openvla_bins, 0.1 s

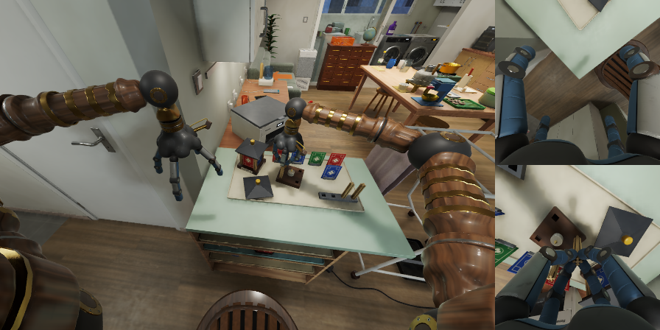R 186 -17 837, 0 71 71, -91 -29 29, 9, tips 0 -14 178, 14 0 178, 0 14 178, -14 0 178. L -209 20 593, 0 71 70, 100 3 -3, 195, tips 0 110 179, 110 0 179, 0 -110 179, -110 0 179. Base. Camera 730, 0 -71 -71

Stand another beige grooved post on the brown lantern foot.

128 128 128 128 128 128 0 128 128 128 128 128 128 128 128 128 128 128 128 128 128 128 128 128 128 255 128 128 128 128 128 128 128 128 128 128 128 128 128 128 128
